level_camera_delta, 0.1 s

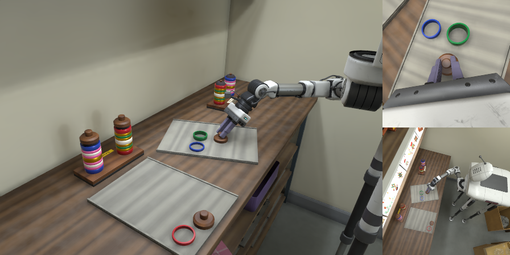R 136 547 985, -60 77 -22, -33 1 94, 22. Base. Camera 588, 1 47 88, 100 -3 0

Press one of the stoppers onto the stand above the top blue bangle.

R499493500500500500490 B500500500
